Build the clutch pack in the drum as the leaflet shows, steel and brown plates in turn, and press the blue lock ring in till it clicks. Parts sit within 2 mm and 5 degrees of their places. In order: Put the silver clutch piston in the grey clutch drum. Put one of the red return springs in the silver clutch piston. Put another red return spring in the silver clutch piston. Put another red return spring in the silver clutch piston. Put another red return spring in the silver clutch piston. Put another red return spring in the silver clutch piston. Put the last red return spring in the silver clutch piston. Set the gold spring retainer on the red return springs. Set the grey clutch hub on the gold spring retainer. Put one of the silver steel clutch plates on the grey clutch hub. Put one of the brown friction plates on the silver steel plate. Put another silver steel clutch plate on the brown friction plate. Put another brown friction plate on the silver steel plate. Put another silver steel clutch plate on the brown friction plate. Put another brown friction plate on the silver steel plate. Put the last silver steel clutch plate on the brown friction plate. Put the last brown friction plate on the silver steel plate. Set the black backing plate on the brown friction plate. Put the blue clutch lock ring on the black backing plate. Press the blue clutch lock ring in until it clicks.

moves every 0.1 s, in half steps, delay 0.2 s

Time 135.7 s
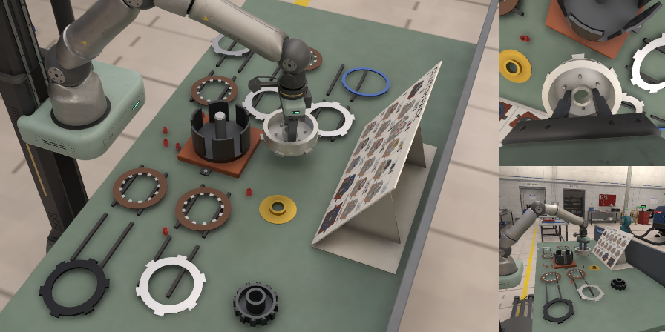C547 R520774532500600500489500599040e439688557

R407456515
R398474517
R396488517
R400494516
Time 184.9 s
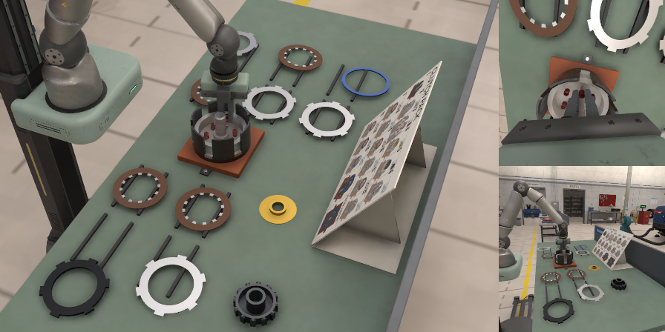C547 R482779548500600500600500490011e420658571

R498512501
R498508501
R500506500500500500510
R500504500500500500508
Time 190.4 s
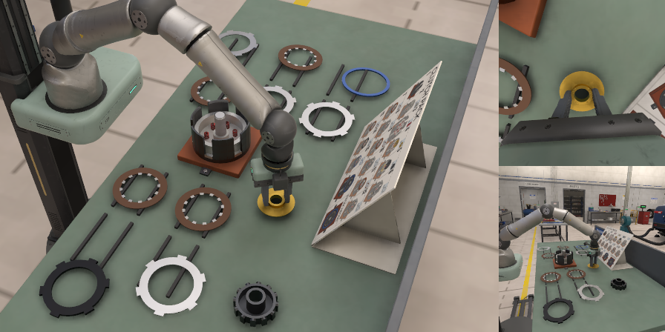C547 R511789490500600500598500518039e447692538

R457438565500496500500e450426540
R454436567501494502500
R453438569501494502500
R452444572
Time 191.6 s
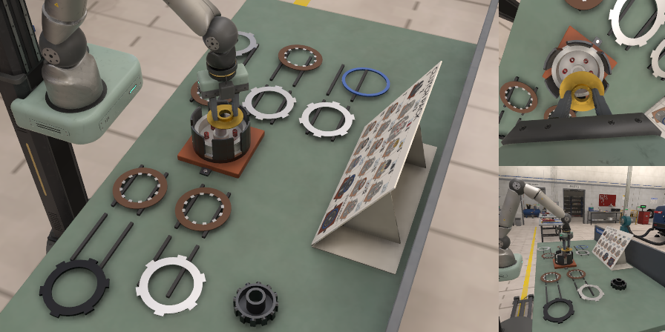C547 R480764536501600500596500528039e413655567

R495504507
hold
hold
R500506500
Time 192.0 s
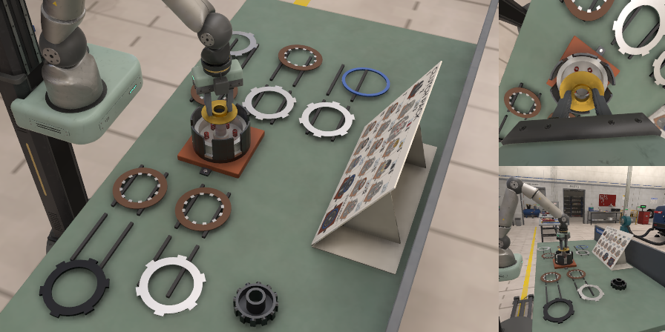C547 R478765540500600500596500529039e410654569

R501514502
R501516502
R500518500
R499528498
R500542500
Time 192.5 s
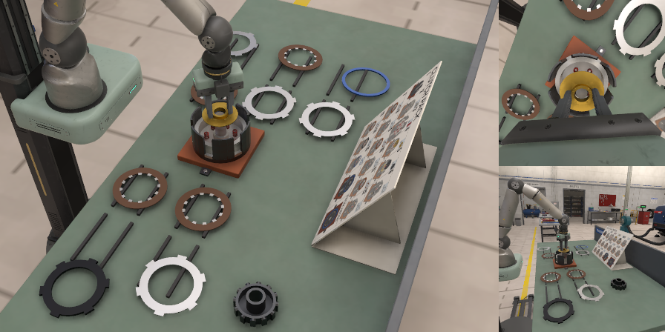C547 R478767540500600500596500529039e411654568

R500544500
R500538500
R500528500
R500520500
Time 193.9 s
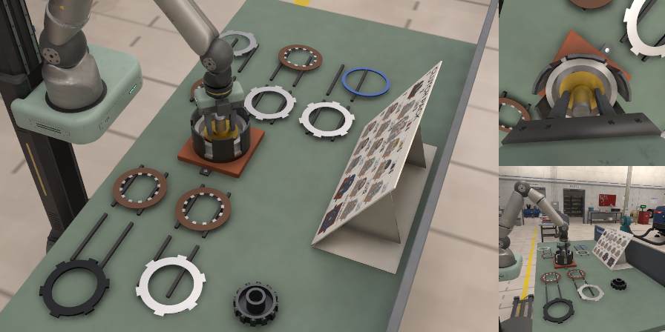C547 R478781540500600500596500529048e419658565

R501426492497498500500
R506438472497498500500
R512466447496498498506
R517492422493496498500
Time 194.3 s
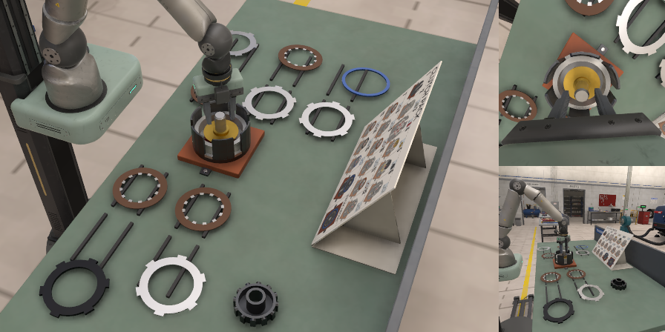C547 R478769539500600499596500529048e412655568

R520506407493496498500
R521514398493496498500
R520516397492494496500
R520514397492494496500
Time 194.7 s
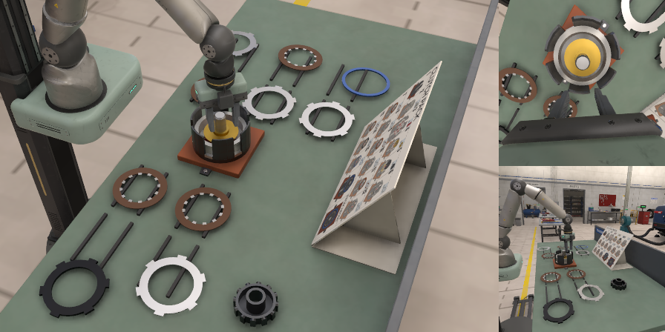C547 R481765526502600495595500531048e415657564

R521514398492496496500
R521514398492496496500
R521514398492496496500
R521514398492496496500
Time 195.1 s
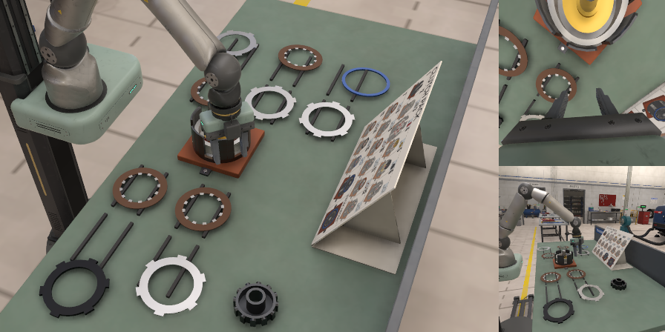C547 R486768500504599490594500535054e422663554

R521514398492496496500
R521512398492496496500
R522514400492496496500
R522514400492496496500
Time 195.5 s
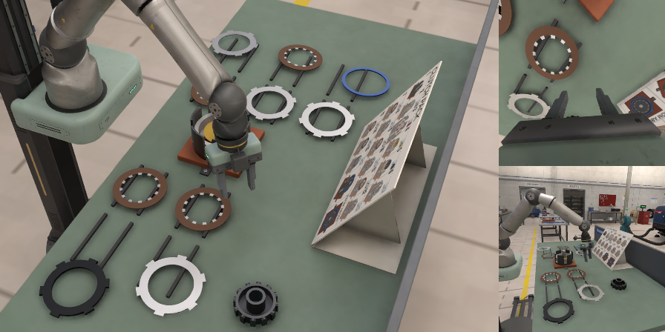C547 R491771477507599484592500538054e429672542

R521514398492496496500
R521512398492496496500
R521512398492496496500
R522514400493496495500
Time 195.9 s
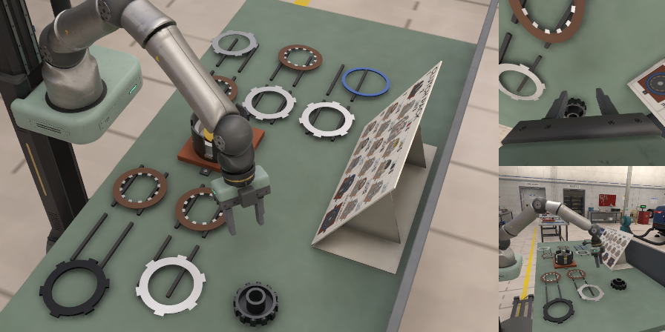C547 R495774454510597479591500541054e433684529

R521514404495496497500
R517510419493496498500
R514508440
R508502465496498498500
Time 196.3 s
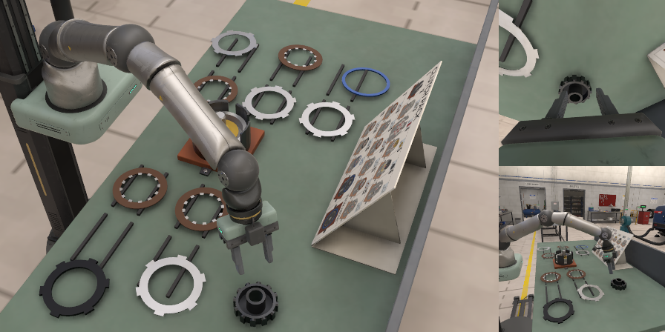C547 R500777432512596475590500544054e436704516

R505502481
hold
R502502499499500498500
hold
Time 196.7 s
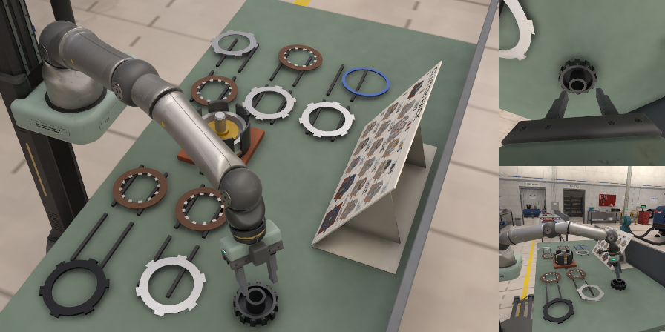C547 R501778423514595473589500546054e437719510

hold
hold
hold
R496508498
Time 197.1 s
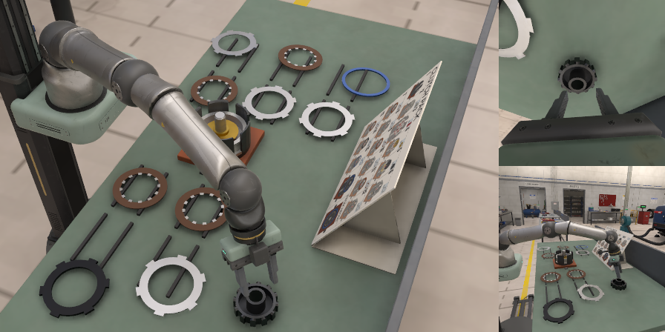C547 R502779423514595472589500546054e437718510

R493518498
R492528496
R492534496
R493532498
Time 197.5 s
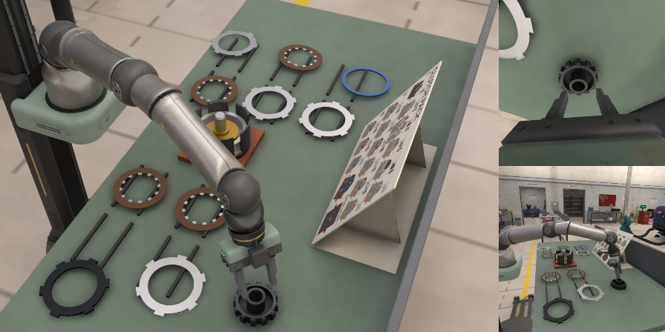C547 R501781422514595472589500546054e437717510

R499522498
R500514500
R500510500
hold
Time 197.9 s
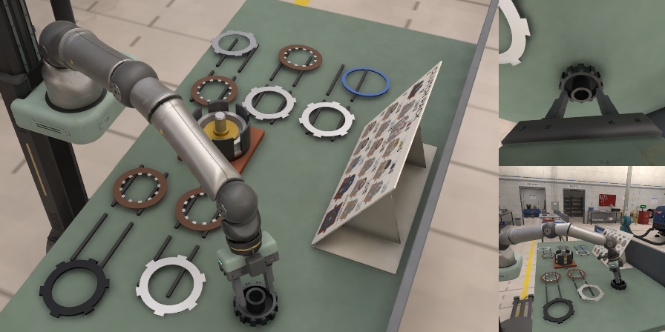C547 R500787422514595472589500546054e437719509

hold
R500500500500500500477
hold
hold
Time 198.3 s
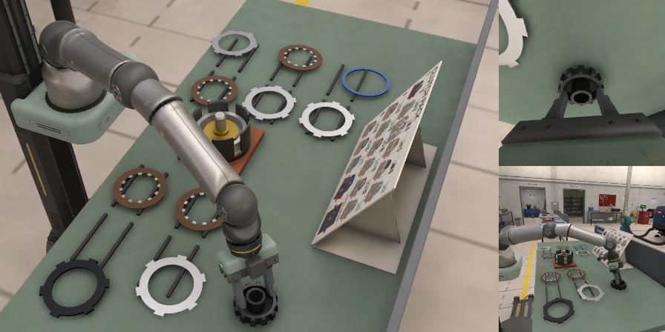C547 R500788422514595472589500546054e437719509

hold
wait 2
R500488503
R499478508
R496470521
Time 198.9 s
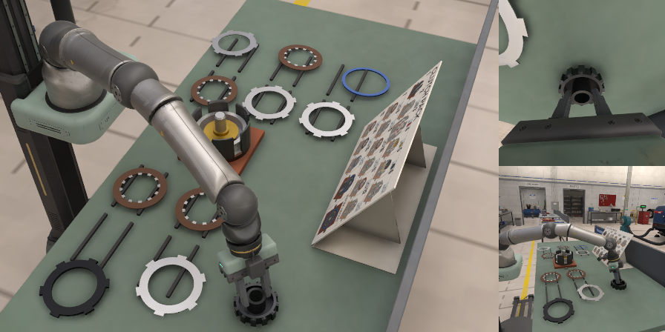C547 R500788422514595472589500546039e437719509

R492468537
R487464564
R485464587
R482466599
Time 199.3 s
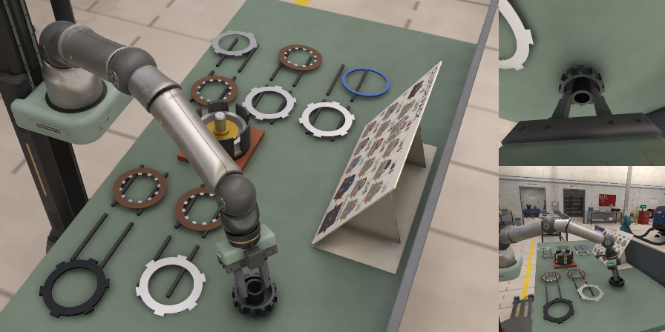C547 R499784427514595473589500546039e436709513

R479468602
R479466604
R480464603
R482466602
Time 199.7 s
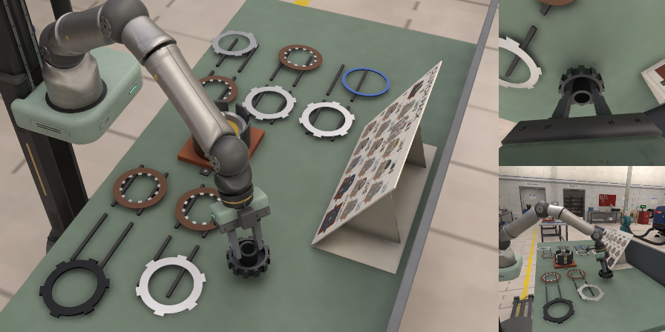C547 R495778447515595472589500546039e433686527

R480468603
R480468603
R482468602e463450563
R482466602
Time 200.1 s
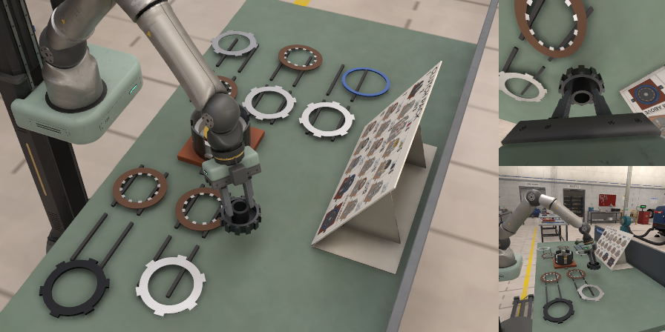C547 R491771471515595472589500546039e427670543

R480466603
R480468603
R482468602500502500500
R483468603
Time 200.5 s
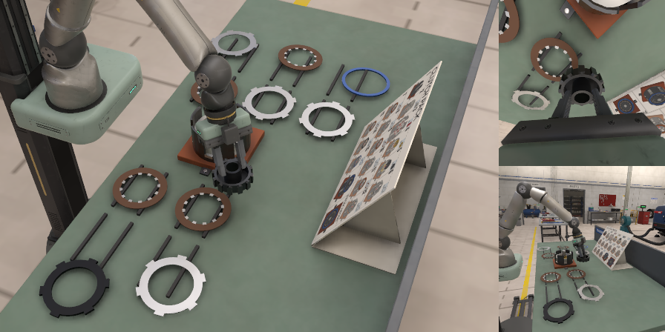C547 R486764494514595472589500546039e419660558

R483470603
R482476602
R482484602
R484492589
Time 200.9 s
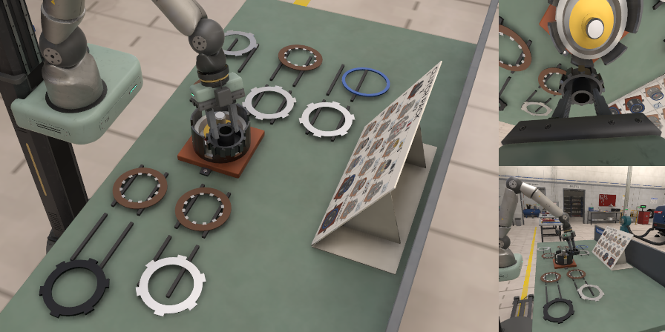C547 R482759517514595472589500545039e408653570

R487496570
R492500545
R497502525
R500500510
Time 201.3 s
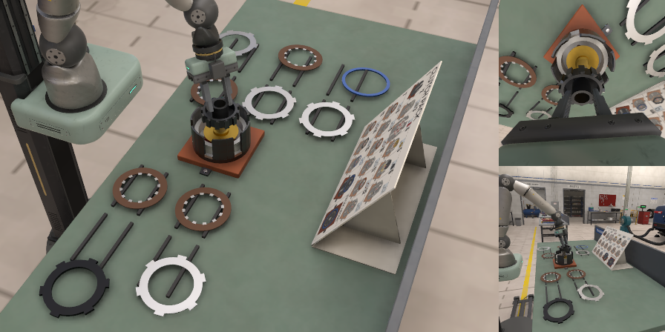C547 R478757536514595472589500545039e399650576

hold
hold
R498502501
R498510501
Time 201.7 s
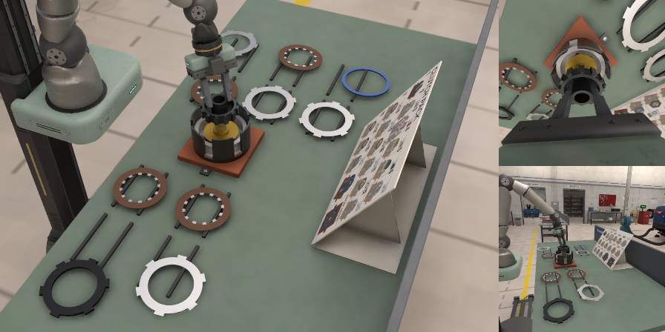C547 R478758540514595472589500545039e399650577

R500512503
R501512502
R500518500
R500528500
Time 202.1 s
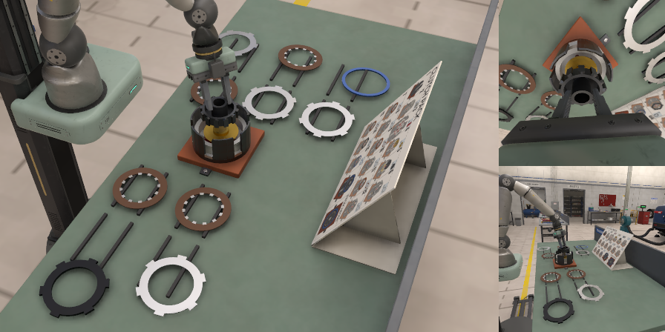C547 R478760540514595472589500545039e400650577

R500532500
R498528501
R498520501
R500512500
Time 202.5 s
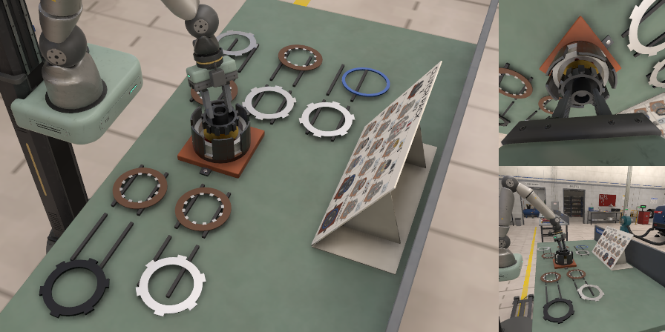C547 R478768540514595472589500545039e405651576

R498506501
R500506500500500500510
R500502500500500500509
hold
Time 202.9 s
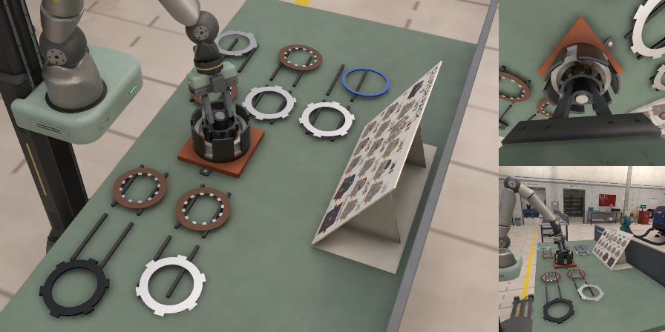C547 R478771540514595472589500545039e408652576

hold
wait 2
R500486500
R498472501
R501470507501502502500
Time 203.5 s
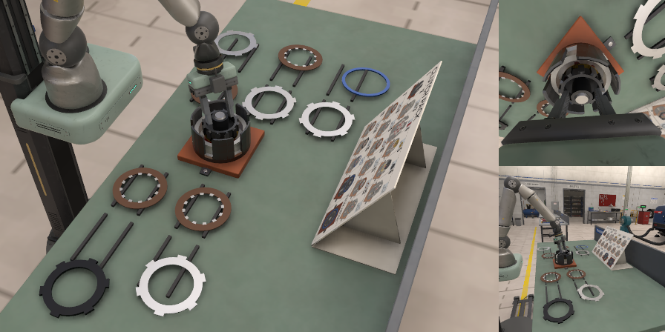C547 R478771540514595472589500545048e408652576

R507474515504506502500
R515482534510510502500
R521490555512514503490
R532504575515518506500
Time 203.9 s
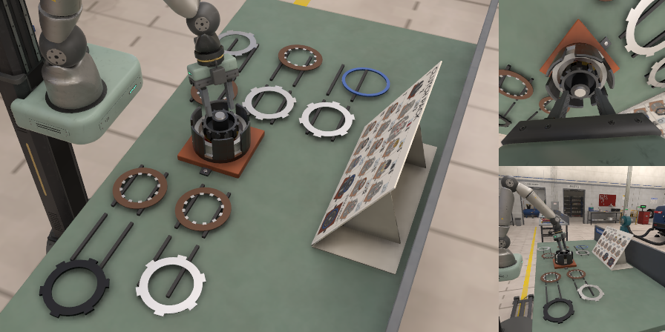C547 R479765542513596473590500543048e404651577

R537518588518518506500
R537536588517520505500
R533548583517520505500
R530558576517518505500
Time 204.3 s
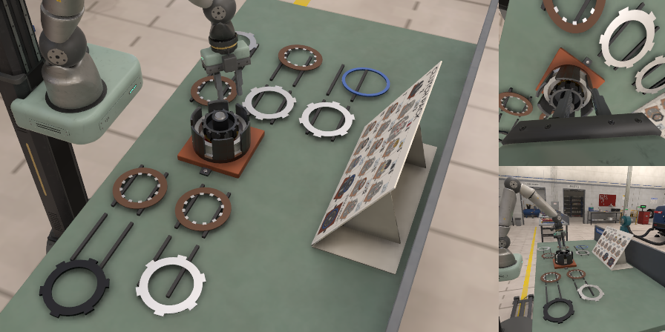C547 R484765555508598482594499533038e410653578

R524560562517516505500
R519550546512514503500
R513536533510510502500
R508520519506506501500
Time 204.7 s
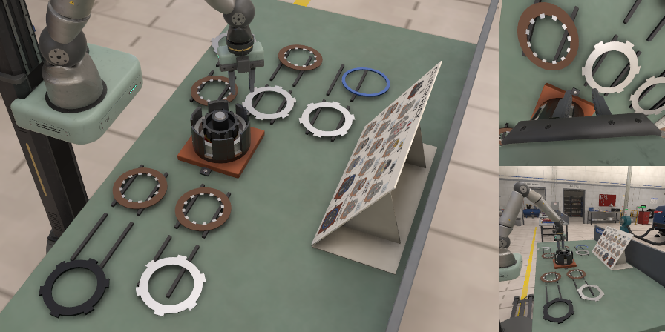C547 R492778574501600495599500517038e424659580

R505510509503502500500
R501504504
R500502500502500499500
hold
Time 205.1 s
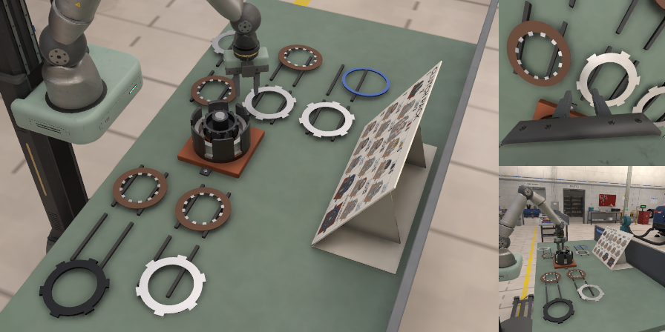C547 R494783579500600499599500512038e429662581

hold
hold
R500510500
R500520500
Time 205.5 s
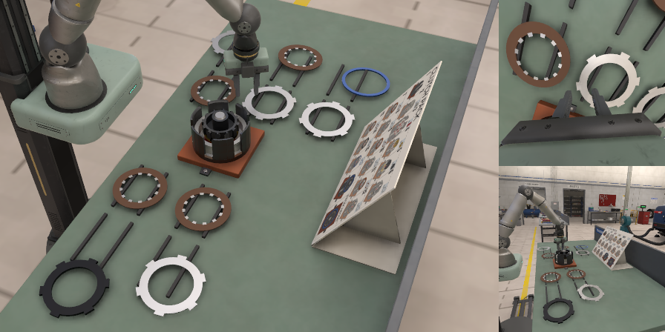C547 R494784579500600500599500512038e429662581

R500532500
R500536500
R500532500
R501524502
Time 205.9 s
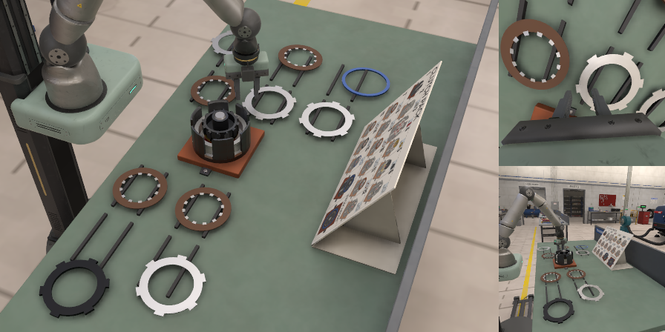C547 R494788579500600500599500512038e431664581

R500516500
R500508500
hold
hold
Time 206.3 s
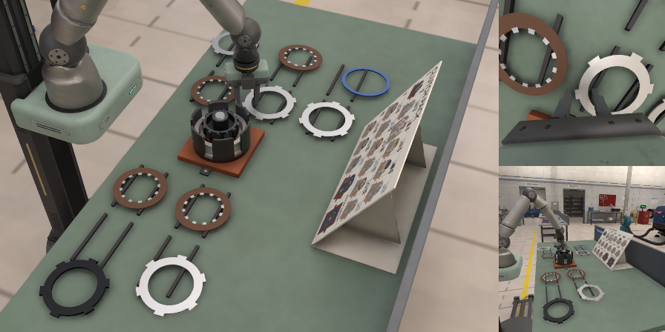C547 R494793579500600500599500512038e435666581

R500502500500502500479
hold
hold
hold
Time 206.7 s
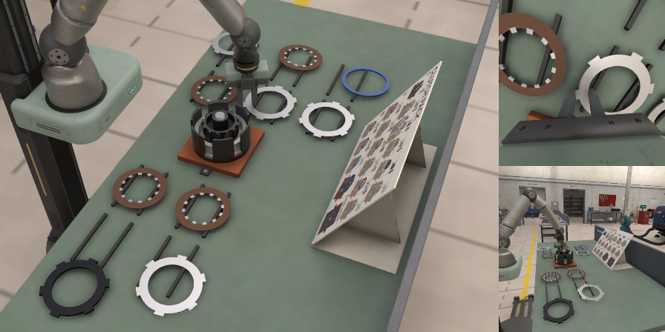C547 R494794579501600500599499511025e435666581

R500502500498500501492
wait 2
R497486497
R495470494
R490454488
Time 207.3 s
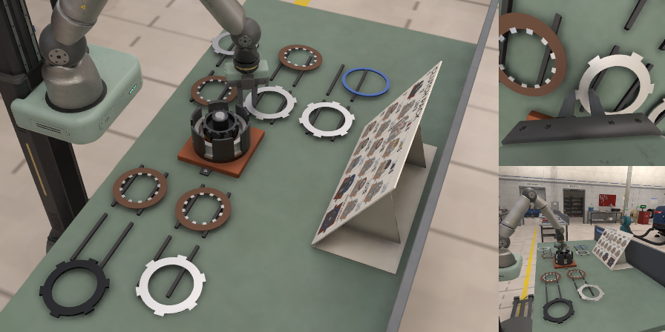C547 R494794579500600500599500511025e435666581

R484442480
R478426469
R470418460
R460422447
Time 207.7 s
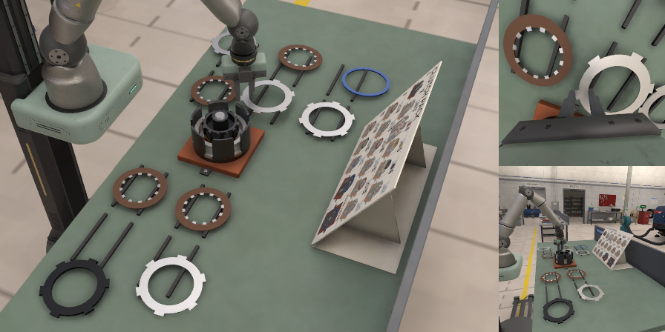C547 R492784576500600499599500511025e428662580

R453434438
R447456430
R442476421
R438490416
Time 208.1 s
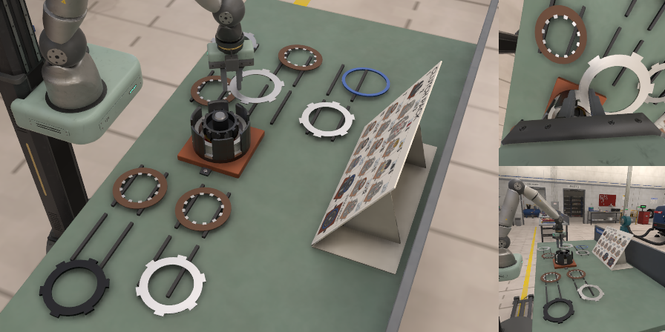C547 R483768565500600500599500511025e412654577

R439496418
R448500429
R458504444500500500500
R473504463
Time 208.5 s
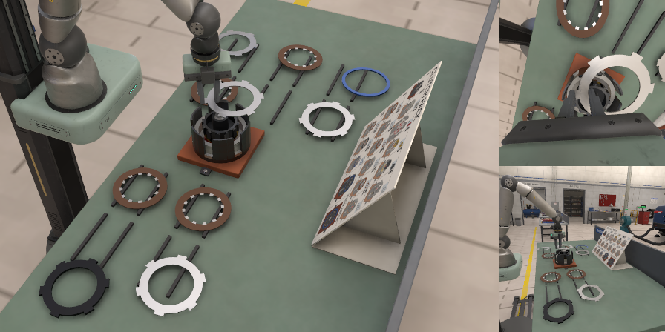C547 R470764547500600500599500511025e403651574

R487504480
R495502491
hold
hold
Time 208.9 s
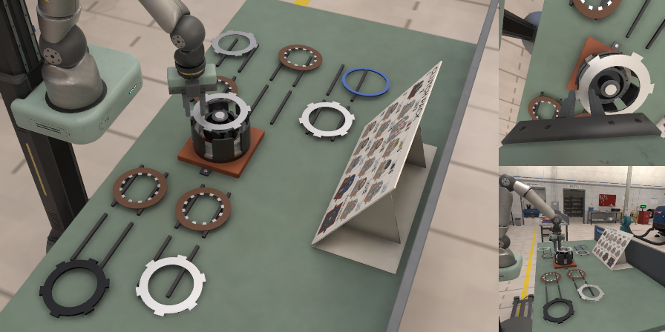C547 R463765538500600500599500511025e401651572

hold
R501508502
R500516503
R498522501
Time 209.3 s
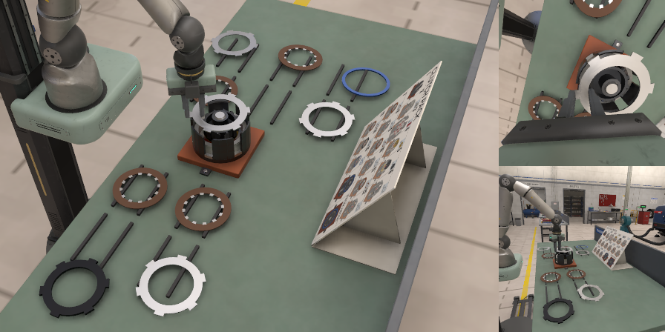C547 R463766538500600500599500511025e401651572

R498524501
R500520500
R500512500
R500506500500500497500
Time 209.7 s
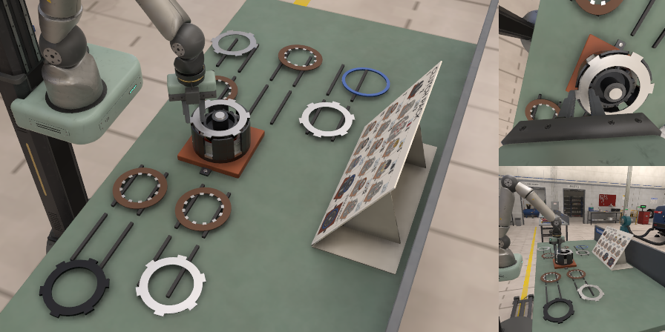C547 R463771538500600500599500511025e403652571

R500506500502500499510
R500502500500500500508
hold
hold
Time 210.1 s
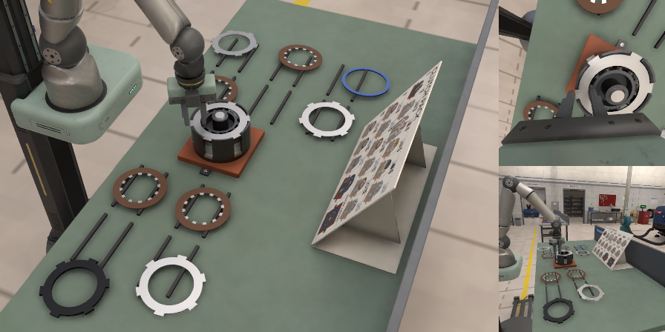C547 R463772538500600500599500511035e405652571

hold
hold
R500486500
R499474498
R494472489
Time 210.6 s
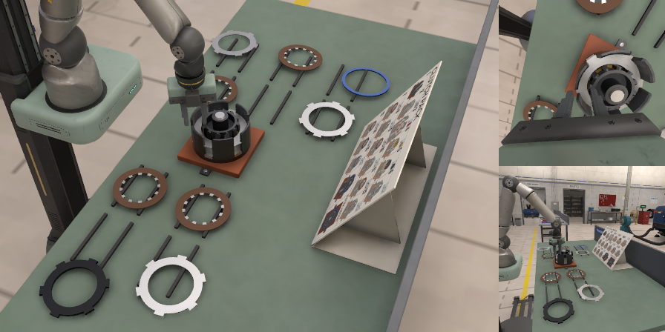C547 R463772538500600500599500511033e405652571

R487480477
R475492456
R464506436500500500503
R457526424
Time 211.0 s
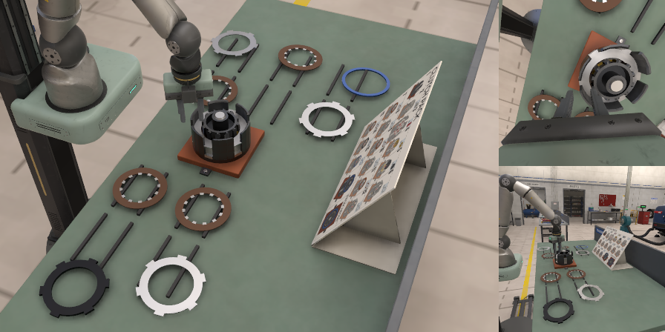C547 R461767534501600500599499511033e401651571

R453542422
R453552422
R458554428
R467546439
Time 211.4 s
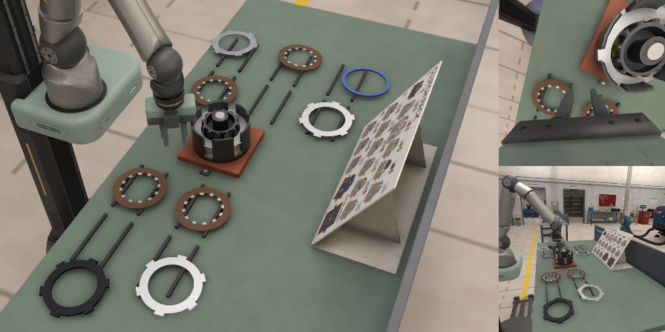C547 R451773518501600500599499511033e403652566

R474534454
R483520473
R492510486
R496504495
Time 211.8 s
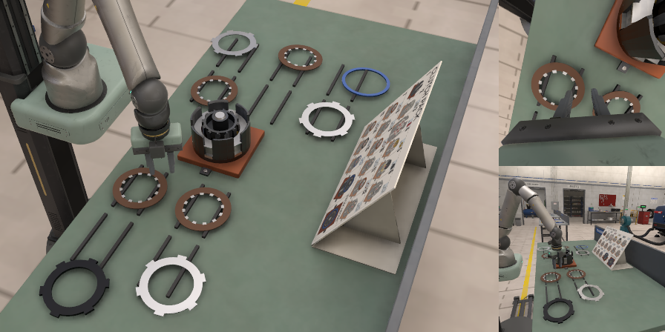C547 R444783506501600500599499511036e409656556

hold
hold
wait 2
R501510502
R501520502
